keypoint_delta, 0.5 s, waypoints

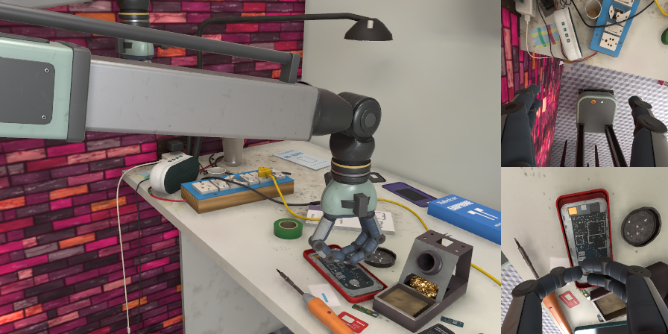R 160 400 670, 3 100 2, 96 -3 28, 1, tips 0 -11 129, 12 5 130, -12 10 132. L -229 201 966, 0 100 0, 68 0 -73, 126, tips 0 75 145, 12 -74 147, -12 -74 147. Camera 440, 0 34 94, 100 -1 0

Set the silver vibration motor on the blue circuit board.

R513512485505501502497501500t500504498i500500500m500495497 L500500500
